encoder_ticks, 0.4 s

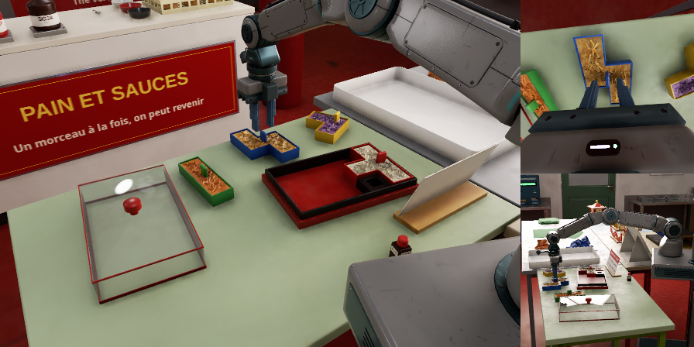R joints -11 74 18 42 -19 67 3, 734 214 77, -1 0 -100, 36 -93 -1, 33. Torso joints 583. Base. Camera -152 379 536, 82 -14 -56, -19 -98 -2
1919,2886,2258,2524,1833,2810,2086,33,583,0,0,2048

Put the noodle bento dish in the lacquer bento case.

1918,2911,2254,2524,1830,2781,2083,33,583,0,0,2048
